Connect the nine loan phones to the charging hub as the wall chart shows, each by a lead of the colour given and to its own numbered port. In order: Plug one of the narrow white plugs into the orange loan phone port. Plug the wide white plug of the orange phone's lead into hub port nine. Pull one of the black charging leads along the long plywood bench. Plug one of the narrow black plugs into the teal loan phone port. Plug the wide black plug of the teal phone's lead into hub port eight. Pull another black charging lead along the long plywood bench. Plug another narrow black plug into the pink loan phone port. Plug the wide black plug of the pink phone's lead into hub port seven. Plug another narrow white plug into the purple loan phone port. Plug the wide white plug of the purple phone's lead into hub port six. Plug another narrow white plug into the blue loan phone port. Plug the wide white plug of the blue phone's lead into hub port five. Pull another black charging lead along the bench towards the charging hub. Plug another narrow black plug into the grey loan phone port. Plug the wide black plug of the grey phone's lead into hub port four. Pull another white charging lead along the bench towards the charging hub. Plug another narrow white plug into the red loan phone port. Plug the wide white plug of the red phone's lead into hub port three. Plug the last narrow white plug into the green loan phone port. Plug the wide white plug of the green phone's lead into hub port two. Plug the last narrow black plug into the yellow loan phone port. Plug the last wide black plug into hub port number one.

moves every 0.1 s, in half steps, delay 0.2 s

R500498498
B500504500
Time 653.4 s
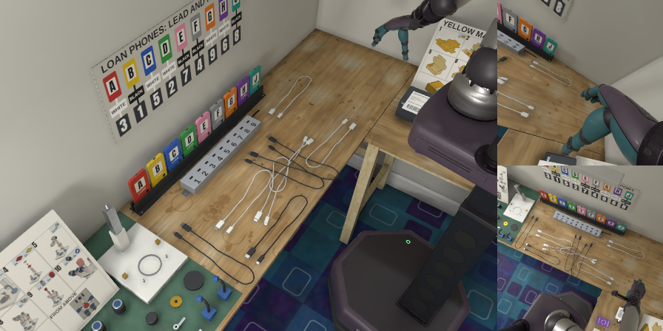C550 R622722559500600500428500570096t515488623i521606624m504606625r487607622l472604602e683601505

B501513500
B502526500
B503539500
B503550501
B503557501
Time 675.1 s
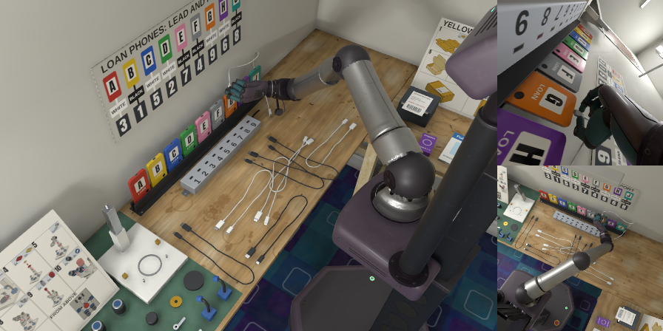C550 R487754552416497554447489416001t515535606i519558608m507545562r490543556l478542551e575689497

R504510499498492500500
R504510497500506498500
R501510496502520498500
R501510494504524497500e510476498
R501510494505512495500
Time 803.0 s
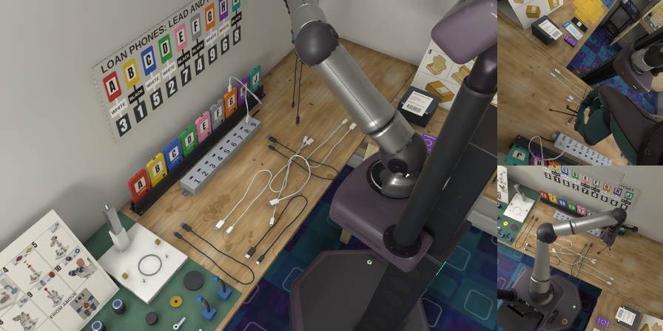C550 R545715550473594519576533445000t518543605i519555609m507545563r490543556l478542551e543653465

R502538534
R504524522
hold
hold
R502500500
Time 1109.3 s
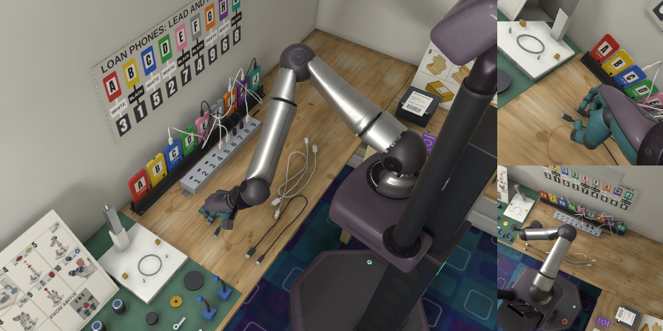C550 R481784431500600501410500544011t518528606i518566608m506544575r490540566l479539560e537681487

hold
hold
R504498501
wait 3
R502522502500496500500
R500544502500492500500
R500554502
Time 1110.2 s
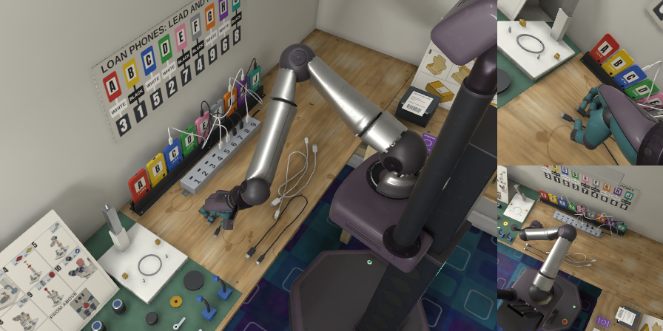C550 R481784431500600501410500544011t518528606i518566608m506544575r490540566l479539560e537681487

R502548502
R502536502
R502530502
R502524500
R502518500e494522503
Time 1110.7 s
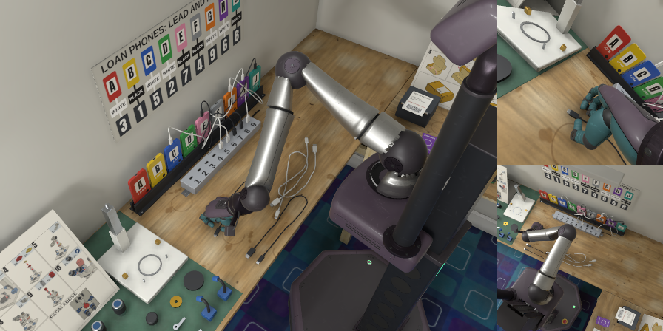C550 R481794432500600501409500541011t518528606i518566608m506544575r490540566l479539560e535687487

R502512500
hold
hold
hold
Rt500505500i500496501
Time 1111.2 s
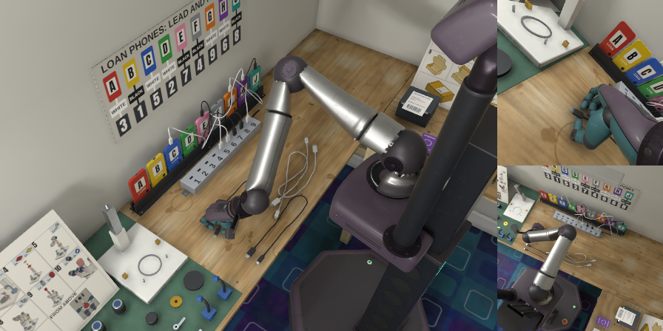C550 R481797432500600501409500541011t518528606i518565607m506544575r490540566l479539560e534691487

hold
Ri500496500
Rt500502500i501495500
hold
Rt500502500i501496500
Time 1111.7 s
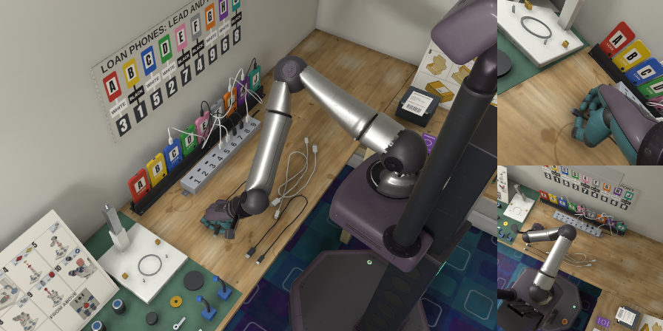C550 R481797432500600501409500541005t518533606i518562607m506544574r490540566l479539560e534691487

Rt500502500i500496501
Rt500499500i500499500
Rt500502498i500497498m500500498r500500498l500500499
Rt501505496i501495496m500500497r500500497l500500497
R504500501t501507496i501494497m500500497
R504494501t501507497i501493497m500500497r500500497l501500497
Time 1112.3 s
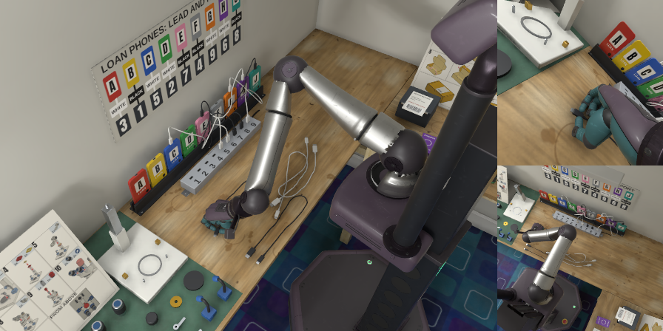C550 R481797432500600501409500541002t517533606i519558607m506544574r490541566l479539559e534691487

R504488499m500500497r500500497
R502480500m500500497l501501498
R502470500m500500497r500500497l500500498
R502462500
R502458500m500500497r500501497l500500498
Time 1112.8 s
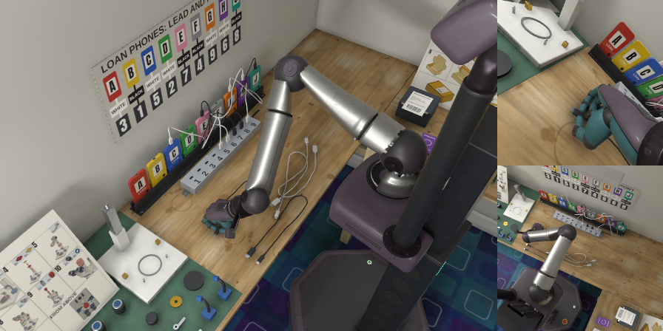C550 R481796432500600501409500541001t518534606i518557607m506544569r490540561l479540555e534690487

R502466500
Rm500500497r500501498l500501498
hold
hold
Rm500501498r499501499l500501499
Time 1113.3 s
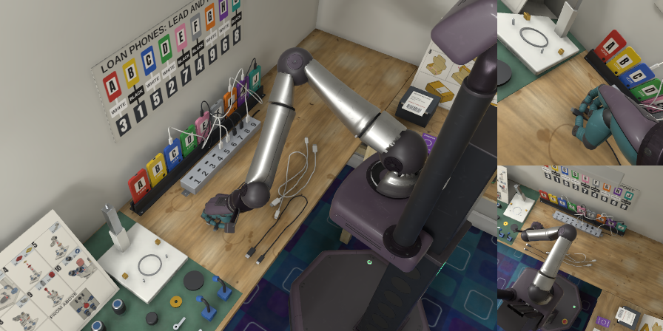C550 R481789432500600501409500541001t518534606i518557607m506544565r490541558l479540552e536684487

hold
R503484507506494499500t501511495i503489494m500501500l500501500
R506458521520486498500t501516491i503484490m500500501r500501500e512458490
R511436539538476497500t502517491e518430478
R514424554556468493500t502518490i498483489e520414466
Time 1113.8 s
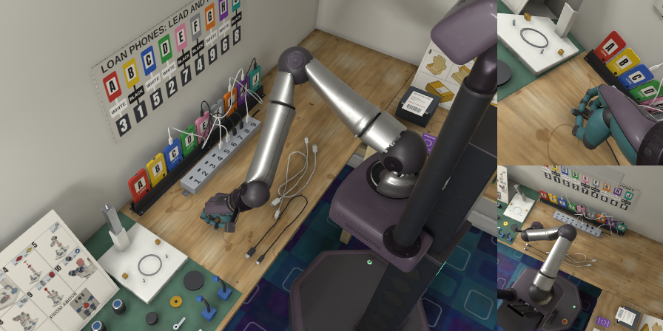C550 R481788432501600502408500540001t518535606i523557607m506545563r490542556l478542551e536684487

R517424568568462493500i501483488m500500499e520412457
R517426578575460496500t504518490i502482488
R517430588577460499500
R516430595576460504500
R514432603576460506500
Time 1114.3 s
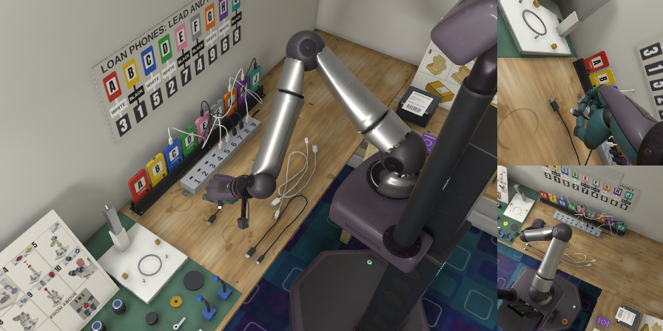C550 R484773446498591542401491515001t516535606i519557608m506545563r490543556l478542551e540668481

R513432610575458508500e537450489
R512432618573456510500e543458502
R512434624572454513500e548466515
R510436628568452513500e556470524
R507440633563450512500e566472534
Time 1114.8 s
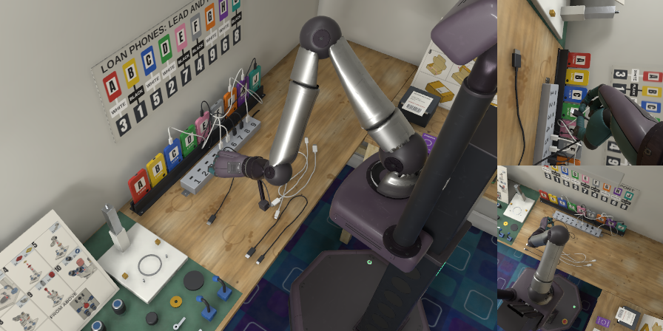C550 R485758470476557579403488479001t516535606i519557608m506545562r490543556l478542551e547655476

R502442638554448508500e579470538
R499448641545444500500e593466537
R495454645537442491500
R492464650531442482500
R489478653528446476500
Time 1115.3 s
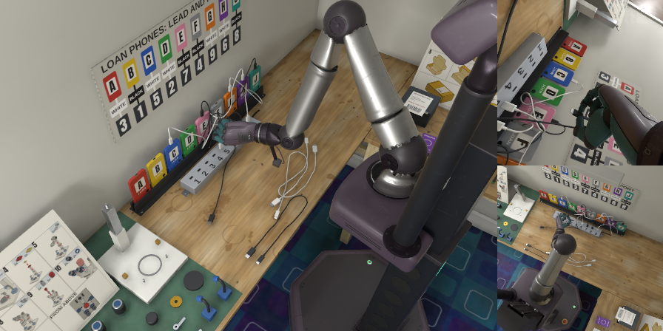C550 R483745497444522580418498443001t516535606i519557608m506545562r490543557l478542551e561649482

R480494652528450474500
R478516639526460477500t505518489r500501499
R473536613521474482500
R473548583516488487500
R475550552
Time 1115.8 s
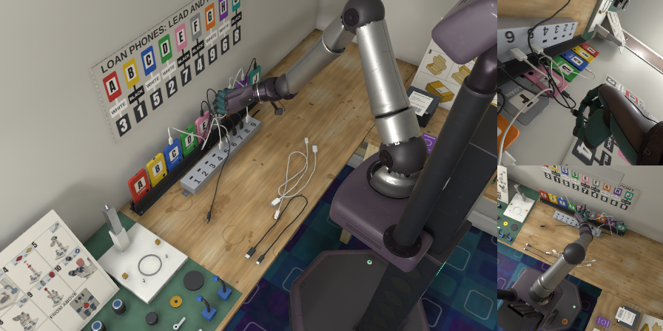C550 R478743526422518560444522420001t517535606i519557608m506545562r490543556l478542551e574649490

R481540528
R490526512
hold
hold
hold
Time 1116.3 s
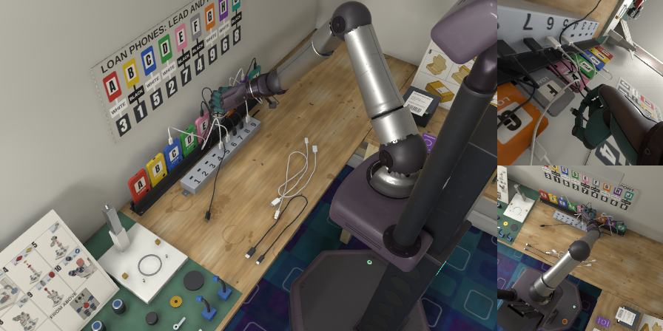C550 R474751535421518558447528420001t518534607i519557608m506545562r490544556l478542551e569658497

R502498500
hold
hold
hold
hold
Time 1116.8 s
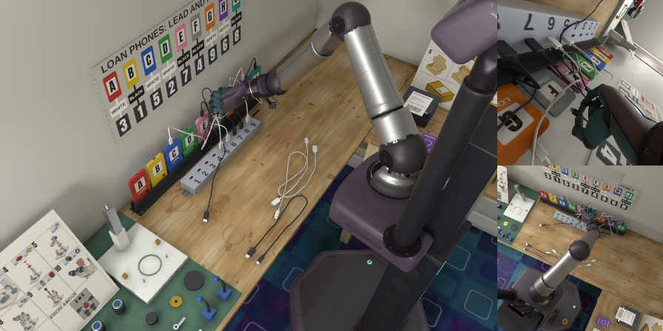C550 R474752535421518558447528420001t518534607i519557608m506545562r490544556l478542551e569658497

hold
R500500498502498500500
R500502498502498498500
R500506498
R502510500
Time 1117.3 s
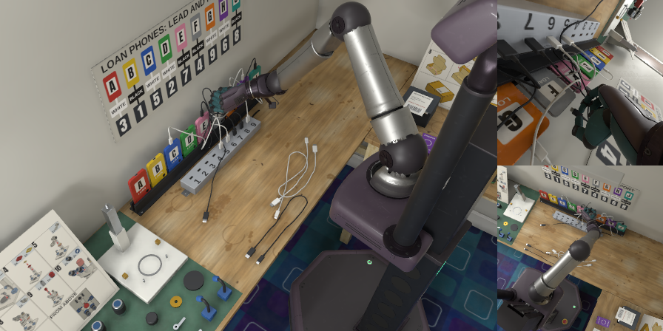C550 R474752535421518558448529420001t518534607i519557608m506545562r490544556l478542551e569659497

R502512500502500500500
R502512500
hold
hold
hold
